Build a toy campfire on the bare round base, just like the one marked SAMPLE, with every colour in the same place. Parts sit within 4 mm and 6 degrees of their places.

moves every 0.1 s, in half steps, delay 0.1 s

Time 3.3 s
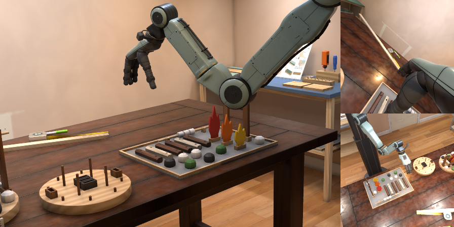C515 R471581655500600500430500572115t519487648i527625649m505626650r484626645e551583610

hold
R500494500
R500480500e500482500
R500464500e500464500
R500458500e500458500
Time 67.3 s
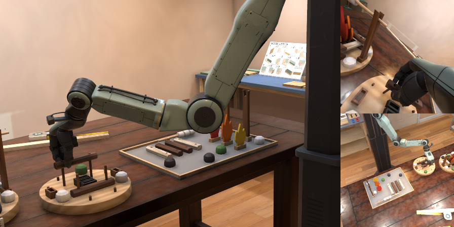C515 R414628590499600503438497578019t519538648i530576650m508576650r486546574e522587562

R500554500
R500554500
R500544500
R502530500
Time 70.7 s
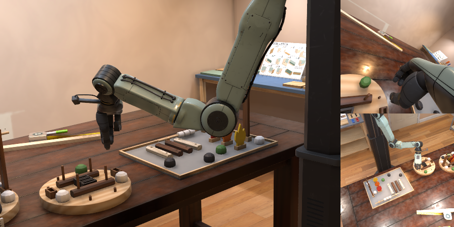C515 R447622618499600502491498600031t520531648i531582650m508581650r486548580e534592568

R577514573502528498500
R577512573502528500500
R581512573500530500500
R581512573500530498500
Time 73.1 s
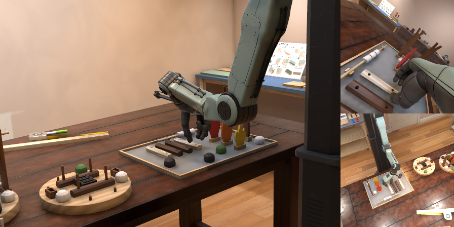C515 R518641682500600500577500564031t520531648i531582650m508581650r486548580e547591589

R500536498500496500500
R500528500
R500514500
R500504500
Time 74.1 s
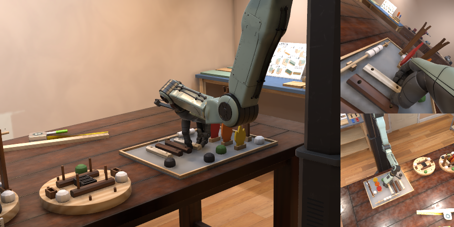C515 R518648682500600500576500565030t519531648i531581650m508580650r486548580e548592589

Rt500506500i500495500m500495500
Rt500505500i500495500m500495500
Rt500502499i500499499m500498499
Rt501512496i499495498m499494497r500501498
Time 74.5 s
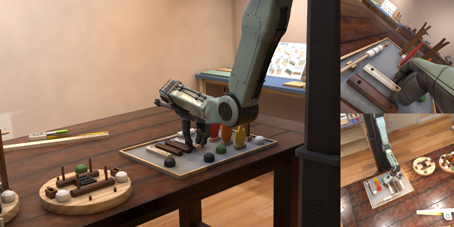C515 R518648682500600500576500565022t520534649i531576650m508576650r486548580e548592589

Rt502522493i498491497m499491496r501500496
R500496500t502526491i498488496m499489495
R500484500t502524492r500500497
R498470498500496500500t502524492i499487496m499488495r500500497
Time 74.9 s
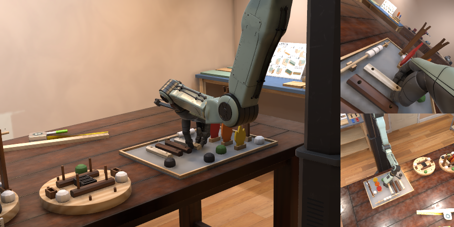C515 R518648682500600500576500565019t520537648i530575650m508575650r487548576e548592589

R491456493500482500500r500500497
R481448483500472500500r500501497
R464446464500468500500r500501497
R455452457500468500500
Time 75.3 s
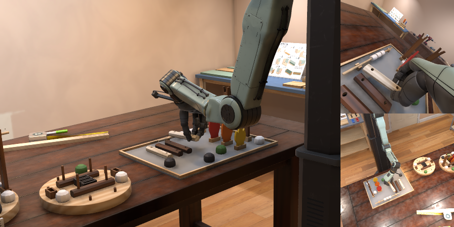C515 R515638679500600500565500576019t519536648i531575650m508575650r487549572e549593586

R464472464500466500500m500488495r500501497
R472486476500462500500
R477492480498462500500
R474490478498464502500r500502498
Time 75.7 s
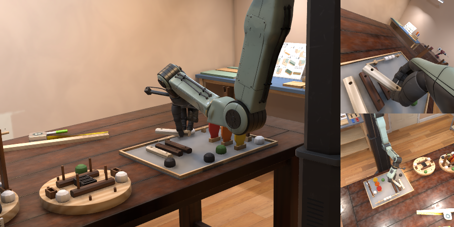C515 R507632672501600500541499591019t519536648i531575650m508575650r487550569e552595579

R470492472500466502500
R466492468500466502500
R461492463500464500500
R457492461500464500500
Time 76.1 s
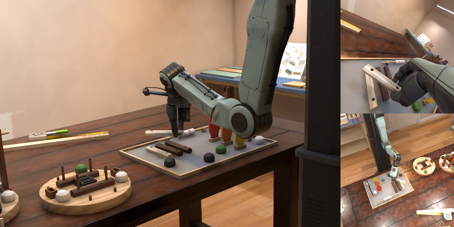C515 R500630666500600500515500599019t519536648i531575650m509575650r487552567e555596575

R455494459498464502500
R453492459498464502500
R453492457500464500500
R451492455500464502500
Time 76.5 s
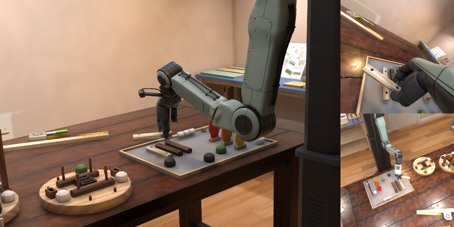C515 R489628657500600500487500599019t519536648i531575650m509575650r487552567e557597571

R451492455498464502500
R453492457498464500500
R453492457498464500500
R453492457498466502500
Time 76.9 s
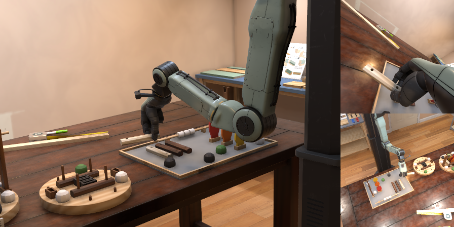C515 R478626647501600500459500591019t519536648i531575650m509575650r487552567e557597569

R453492457500466502500
R453492457500464502500
R451492457498464502500
R453492457498464500500
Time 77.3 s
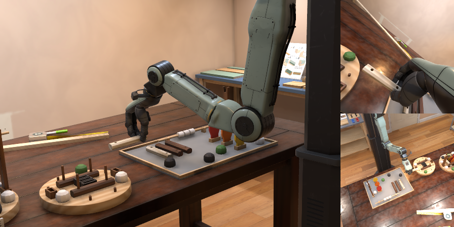C515 R469625638500600501439500579019t519536648i531575650m509575650r487552567e556597569

R453492457498464500500
R453492457498464502500
R453492457498464502500
R453492457498464500500
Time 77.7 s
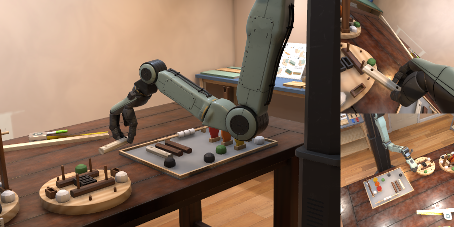C515 R456623627500600500417500556019t519536648i531575650m509575650r487552567e552596570

R451492457500464500500
R453494457500464502500
R453492457498466502500
R453492457498466500500
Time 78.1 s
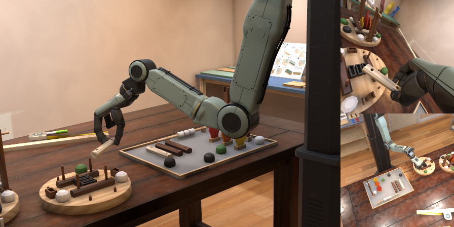C515 R446621618500600500405500531019t519536648i531575650m509575650r487552567e546595573

R451490457498464500500
R453492455498464500500
R453492457498464500500
R453492457498464502500t504524492i497488496
